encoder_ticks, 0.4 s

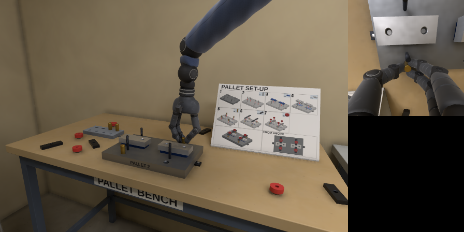R joints 90 67 -116 106 -63 -7 61, 637 -505 923, 2 3 -100, 39 92 3, 4, tips 0 -14 176, 15 14 177, -15 11 178. Torso joints 877. Base. Camera -187 -543 1239, 96 10 -26, 10 -99 1
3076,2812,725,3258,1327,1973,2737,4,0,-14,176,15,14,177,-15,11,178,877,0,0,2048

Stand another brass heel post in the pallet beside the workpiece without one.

3079,2814,728,3260,1323,1975,2738,11,0,-18,176,15,18,178,-15,15,178,877,0,0,2048
